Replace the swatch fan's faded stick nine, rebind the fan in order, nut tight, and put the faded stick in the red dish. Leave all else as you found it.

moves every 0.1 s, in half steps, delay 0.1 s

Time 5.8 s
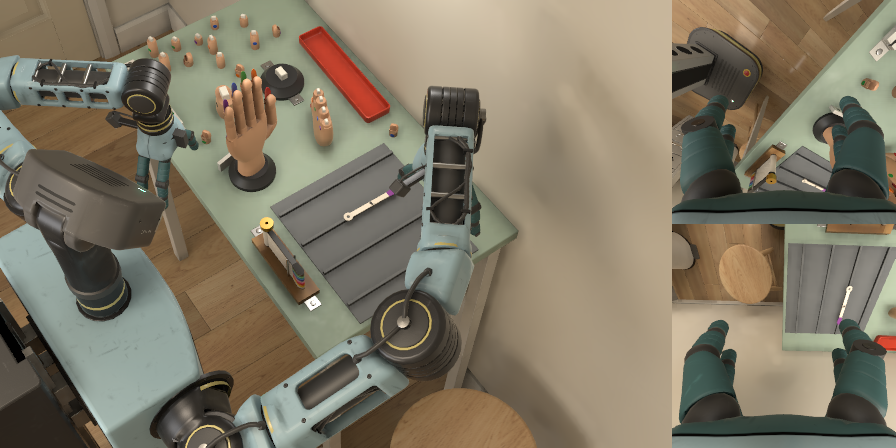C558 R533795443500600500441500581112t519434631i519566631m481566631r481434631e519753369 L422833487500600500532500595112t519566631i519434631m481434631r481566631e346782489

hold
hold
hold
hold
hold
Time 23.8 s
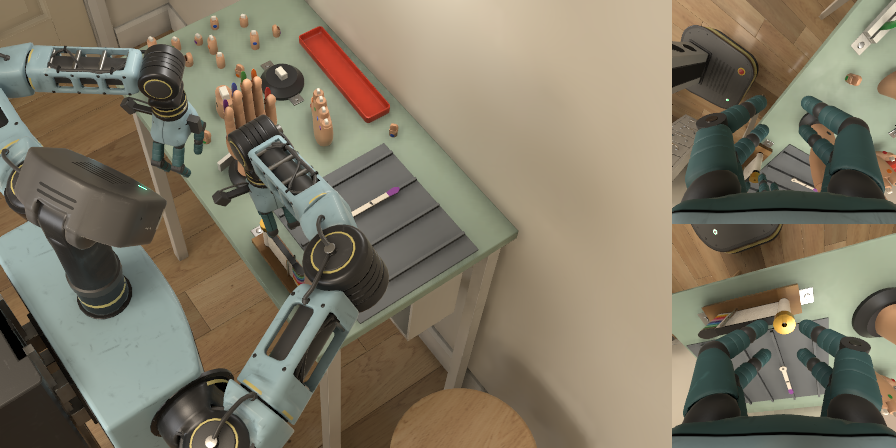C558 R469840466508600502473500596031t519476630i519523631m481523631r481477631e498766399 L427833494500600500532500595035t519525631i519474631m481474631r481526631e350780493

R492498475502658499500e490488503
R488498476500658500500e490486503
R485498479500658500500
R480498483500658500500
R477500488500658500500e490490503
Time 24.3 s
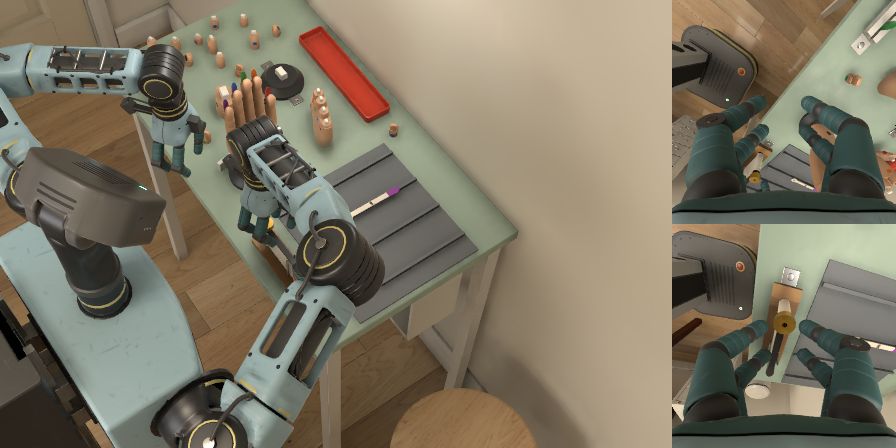C558 R468840462506600494574500567031t519476630i519523631m481523631r481477631e496763399 L427833494500600500532500595035t519525631i519474631m481474631r481526631e350780493

R476504494500658500500e487486503
R477506501500650500500
R483506501500610500500
R490504501500562500500
hold
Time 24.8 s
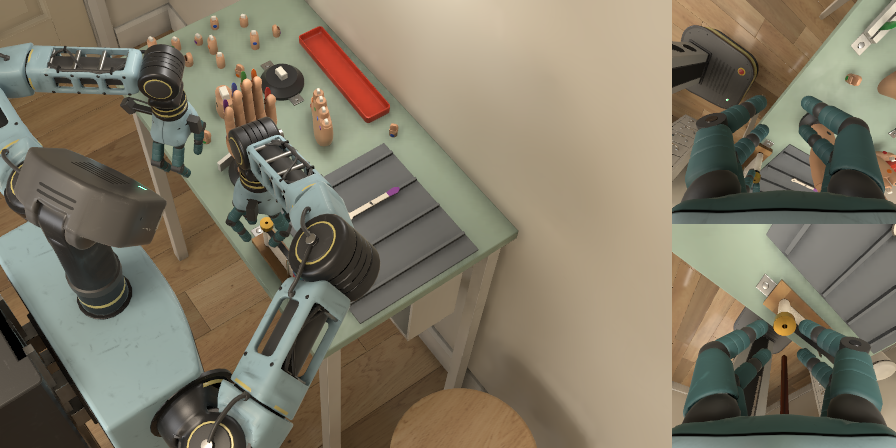C558 R463841461497600492594500465031t519476630i519523631m481523631r481477631e494760399 L427833494500600500532500595035t519525631i519474631m481474631r481526631e350780493

R500500497
hold
hold
R500498497
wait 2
Rt500504500i500496500m500495500r500505500
hold
Ri500496500
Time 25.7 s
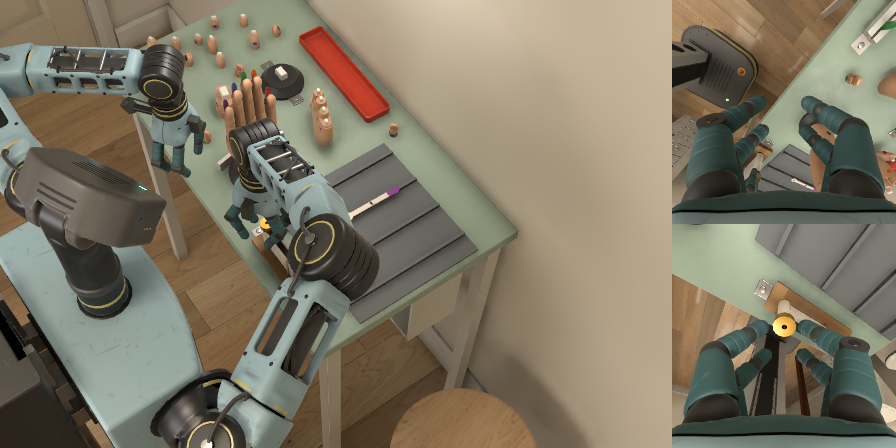C558 R463841461496600492592500460026t519479630i519521631m481520631r481480631e494760399 L427833494500600500532500595035t519525631i519474631m481474631r481526631e350780493

Rt500504500i500496500m500495500r500505500
Ri500496500m500495500r500505500
Rt500504500i500496500m500495500r500505500
Rt500498500i500501500m500495500r500505500
Rm500495500r500505500
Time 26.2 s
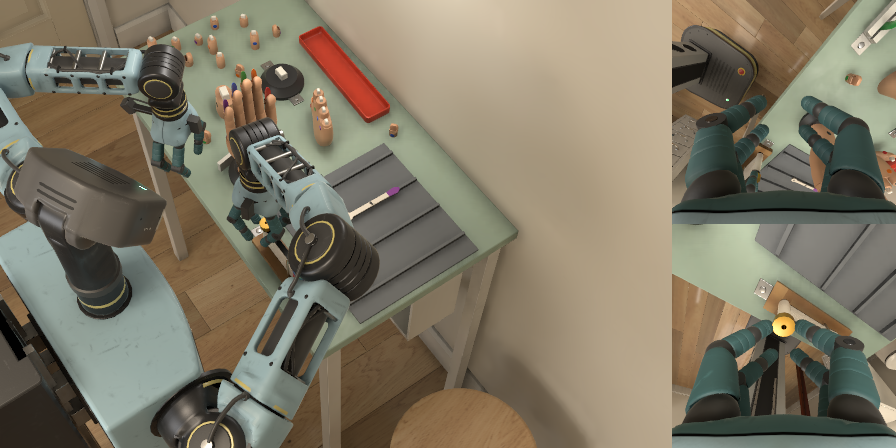C558 R463841461496600492592500460021t519482631i519519631m481514631r481486631e494760399 L427833494500600500532500595035t519525631i519474631m481474631r481526631e350780493

Rt500498500m500495500r500505500
Rm500495500r500505500
Rm500495500r500505500
Rm500495500r500505500
Rt500504499i500493498m500494497r500506497
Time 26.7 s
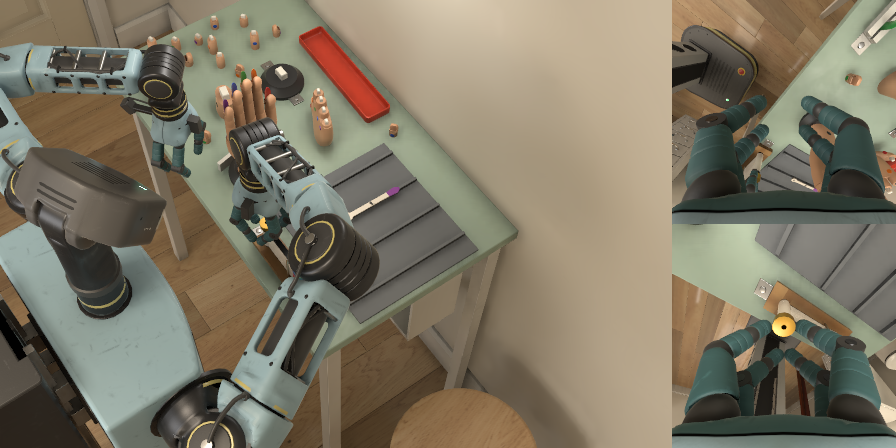C558 R463841461496600492592500460024t519480631i519520631m481507631r481492631e494760399 L427833494500600500532500595035t519525631i519474631m481474631r481526631e350780493

Rt500513495i500479492m500482490r500518490
Rt500504500i500499500m500497500r500503500
Rt500505499i500492498m500490496r500510496
Rt500513495i500479491m500478488r500522488
Rt500521490i500467481m500468477r500532477
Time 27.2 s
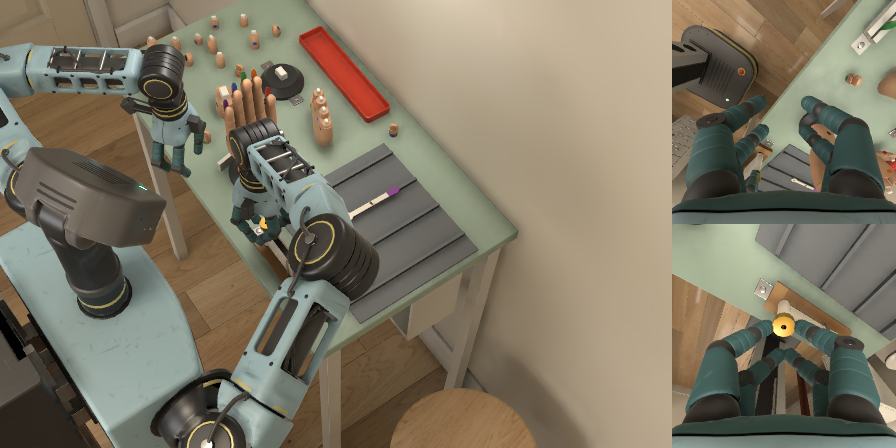C558 R463841461496600492592500460018t519483630i519517631m481505631r481494631e494760399 L427833494500600500532500595035t519525631i519474631m481474631r481526631e350780493

R502500496500488500500
R503498495500464500500i500467481m500468477r500532477
R510498494500430500500
R516498494500392500500e506512500
R520498496500366500500e507512499
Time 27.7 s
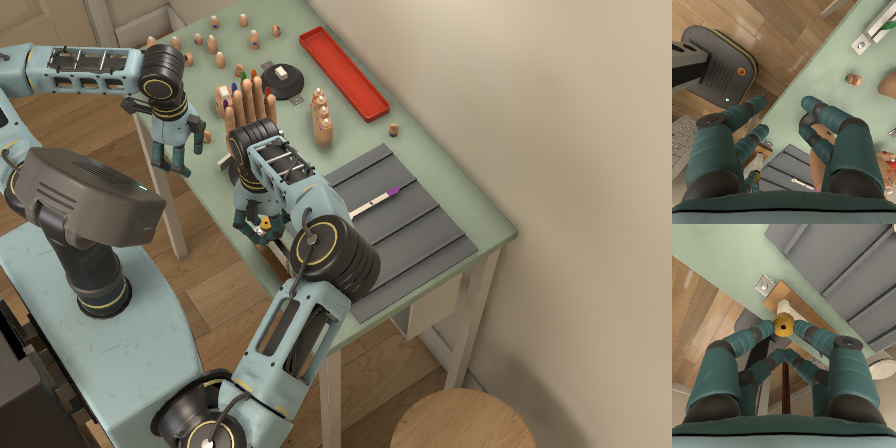C558 R464841461499600491599500490017t519483630i519516630m481505631r481495631e495762399 L427833494500600500532500595035t519525631i519474631m481474631r481526631e350780493

R521498500500352500500e506512500
R521498506500346500500e507514499
R519498510500344500500e507514499
R516498516500344500500e506516500
R513498518500344500500e506516500
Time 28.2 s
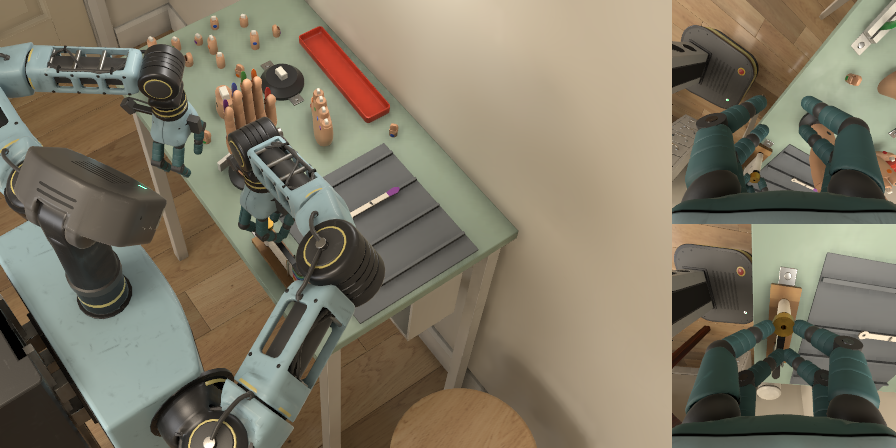C558 R468841462507600495558500582017t519483630i519516630m481505631r481495631e496764399 L427833494500600500532500595035t519525631i519474631m481474631r481526631e350780493

R507498520500344500500e506518500
R501498520500344500500e506516500
R497498521500344500500e506518500
R491498521500344500500e504514499
R486498517500344500500e504520502
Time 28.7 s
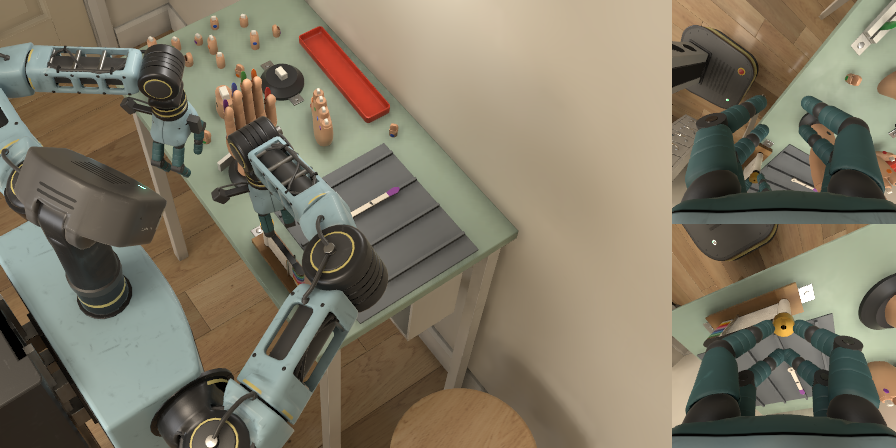C558 R469841467508600504454500589017t519483630i519516630m481505631r481495631e498767399 L427833495500600500532500595035t519525631i519474631m481474631r481526631e350780493

R483498514500346500500e504516499
R479498510500346500500e504520502
R478498505500344500500e506518498
R476498499500344500500e506520498
R475498495500344500500e504522499
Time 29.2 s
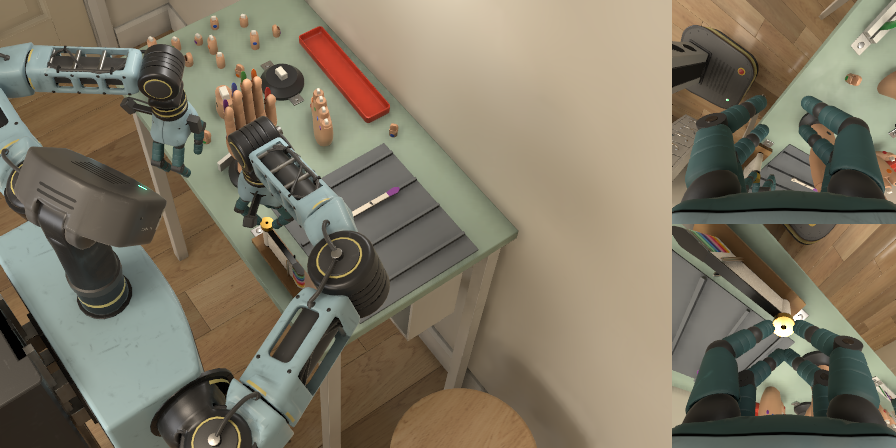C558 R465841470501600508401500512017t519483630i519516630m481505631r481495631e499770398 L427833494500600500532500595035t519525631i519474631m481474631r481526631e350780493

R477498491500344500500e501520502
R478498487500344500500e501522502
R482498481500344500500e503518497
R486498478500344500500e503516497
R492498478500358500500e502514499
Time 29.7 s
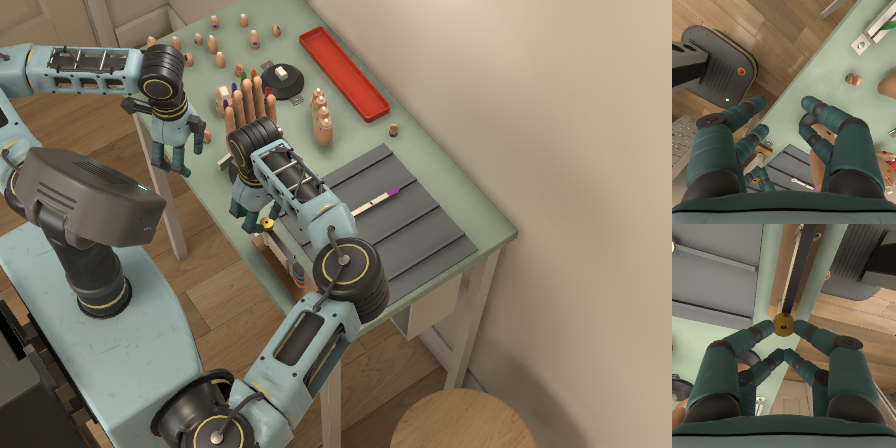C558 R460841468493600504452500412017t519483630i519516630m481505631r481495631e500775398 L427833494500600500532500595035t519525631i519474631m481474631r481526631e350781493

R496498480500384500500e502510499
R498498486500420500500t500510496i500482492m500482490r500517490e498506501
R499498490500456500500t500499500i500499500m500501500r500501500
Rt500498500i500502500m500502500r500498500
Rt500496500i500504500m500504500r500496500
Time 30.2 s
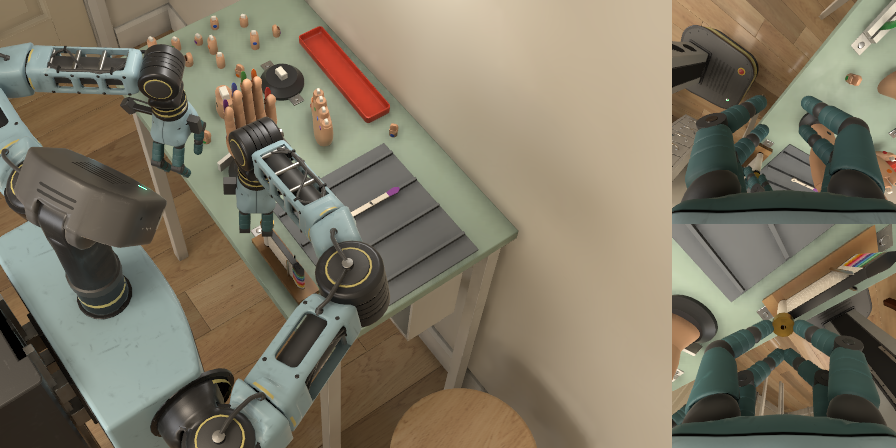C558 R460841465491600499506500400020t519481630i519518631m481507631r481494631e500776398 L427833494500600500532500595035t519525631i519474631m481474631r481526631e350780493

Rt500492501i500508500m500512500r500487500
Rt500491501i500509500m500515500r500484500
Rt500497501i500504500m500513500
Rt500502500i500499500
R500498503500526500500i500498500
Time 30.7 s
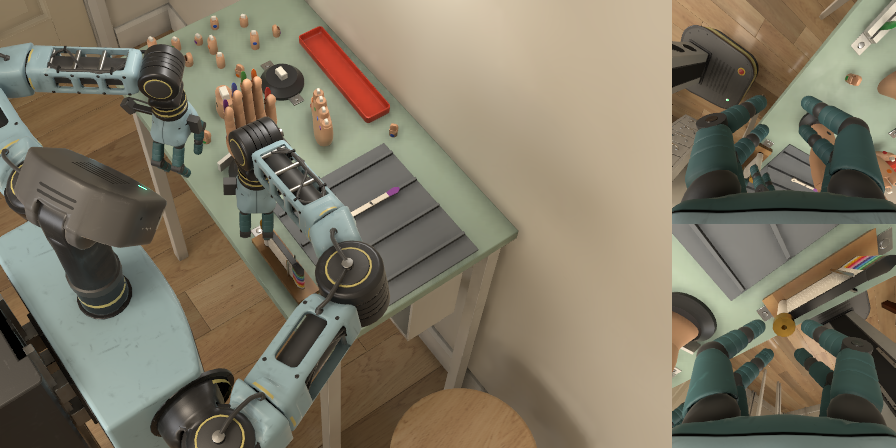C558 R460841465492600499506500400034t519475631i519525631m481522631r481478631e500776398 L427833494500600500532500595035t519525631i519474631m481474631r481526631e350780493

R499492508500572500500
R503490516500618500500e497488500
R507492518500646500500e496480501
R511496517500654500500
R517498514502658499500
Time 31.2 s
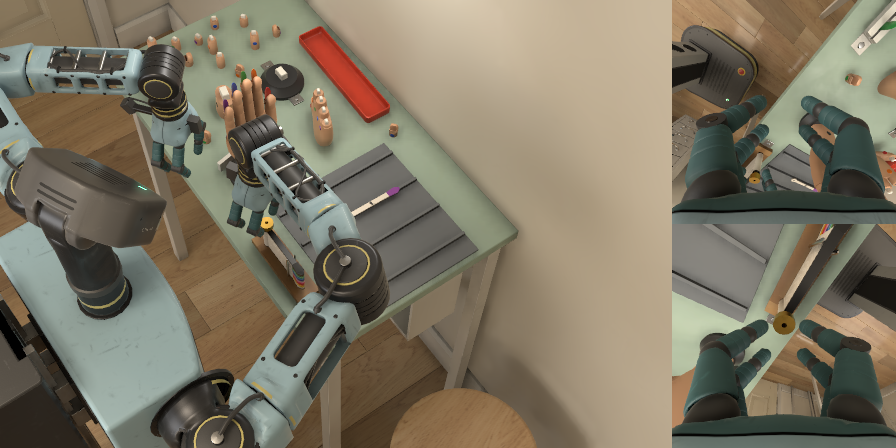C558 R461839468493600505438500421031t519476631i519524631m481523631r481477631e500773398 L427833494500600500532500595035t519525631i519474631m481474631r481526631e350780493

R521498509502658499500e496482501
R522498505502658499500e493480504
R523498499502658499500e493478501
R523500493501658502500e493480504
R522498489501658502500e493478501
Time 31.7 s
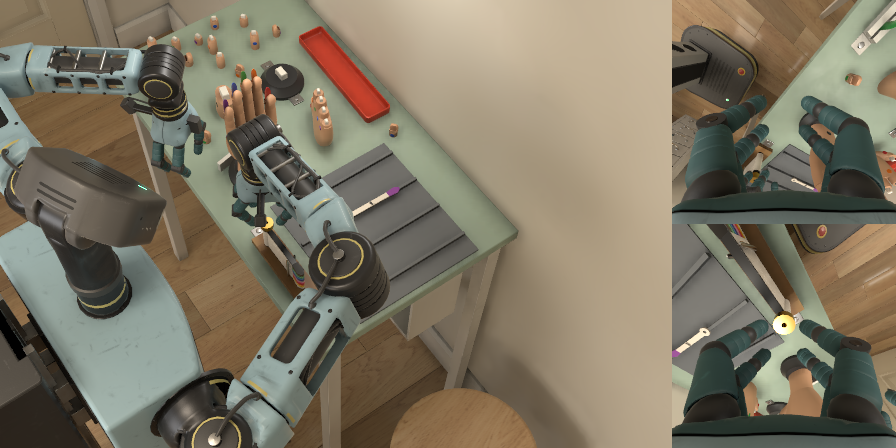C558 R466840470502600508402501520031t519476631i519524631m481523631r481477631e499769398 L427833494500600500532500595035t519525631i519474631m481474631r481526631e350780493

R521498485501658502500
R517498480500658500500
R512498477500658500500e490484503
R508498475500658500500e488482505
R504498473500658497500
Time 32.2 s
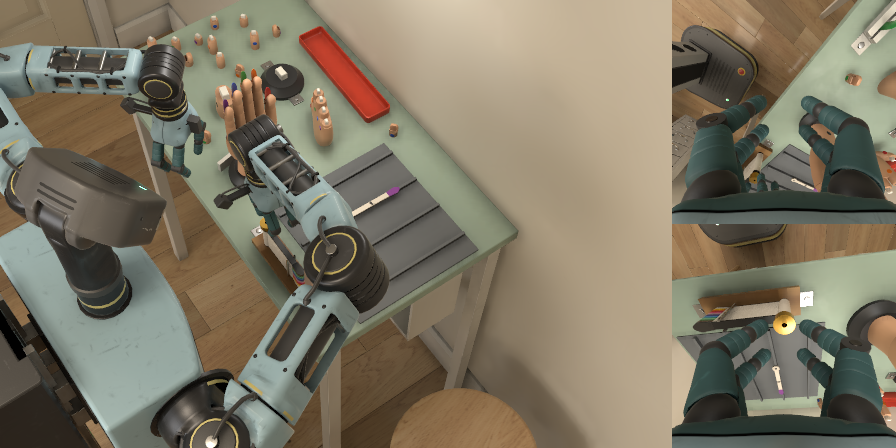C558 R469839466508600502474500596031t519476631i519524631m481523631r481477631e498766398 L427833494500600500532500595035t519525631i519474631m481474631r481526631e350780493

R498500473499658498500
R492498475500658500500e490488503
R488500476500658500500e490488503
R483498480502658499500e490488503
R480498483502658499500e490488503
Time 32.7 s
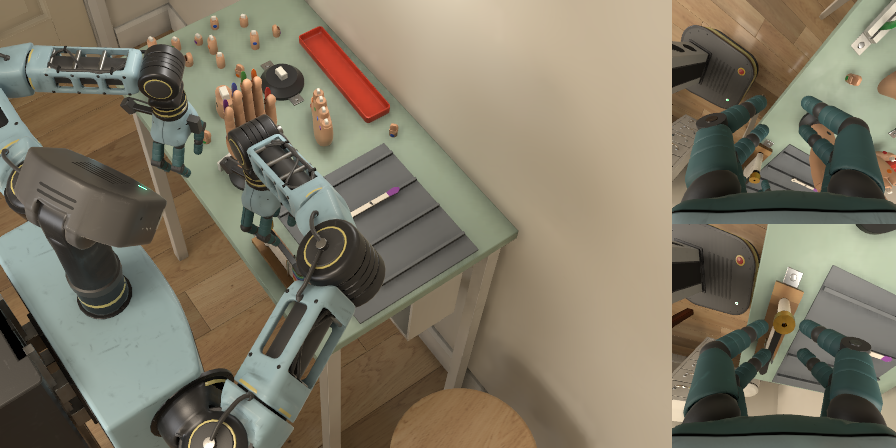C558 R468839462506600493574500567031t519476631i519524631m481523631r481477631e496763399 L427833494500600500532500595035t519525631i519474631m481474631r481526631e350780493

R477498488500658500500e490488503
R476502494500658500500e487486503
R476506499500658500500e485488504
R481508503500632500500
R488504502500584500500
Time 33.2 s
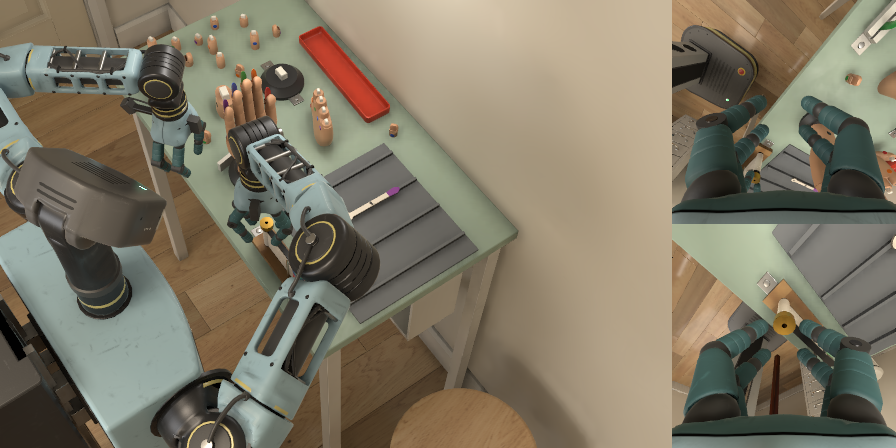C558 R463840461497600492594500466031t519476631i519524631m481523631r481477631e494760399 L427833494500600500532500595035t519525631i519474631m481474631r481526631e350780493

R494500500500540500500
hold
hold
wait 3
Rt500505500i500496500m500495500r500505500
hold
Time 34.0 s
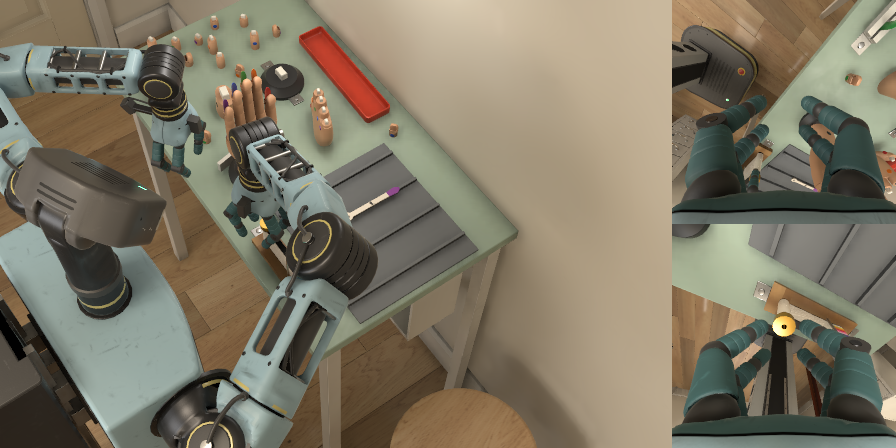C558 R462840461496600492587500450031t519477631i519524631m481523631r481477631e493760399 L427833494500600500532500595035t519525631i519474631m481474631r481526631e350780493

Ri500496500m500495500r500505500
Rt500505500i500496500m500495500r500505500
Ri500496500m500495500r500505500
Rt499500500i500499500m500495500r500505500
R500500497t500499500i500501500m500495500r500505500
